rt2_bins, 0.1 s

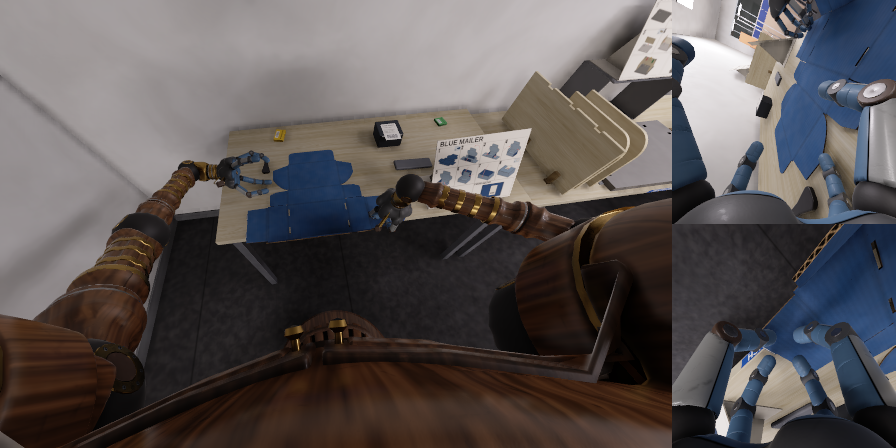R 549 -282 26, 27 0 -96, 96 -1 27, 39, tips 0 -28 177, 31 0 179, 0 31 179, -31 0 179. L 775 185 106, -7 -99 -14, -93 11 -34, 112, tips 0 72 179, 133 0 164, 0 -59 179, -97 0 179. Base. Camera 102 -10 810, 49 -7 -87, -15 -99 0

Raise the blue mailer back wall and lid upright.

0 128 128 127 128 128 128 199 128 127 128 128 128 128 128 128 128 128 128 128 128 128 128 128 128 128 109 128 127 128 129 128 127 128 128 128 128 128 128 128 128 128
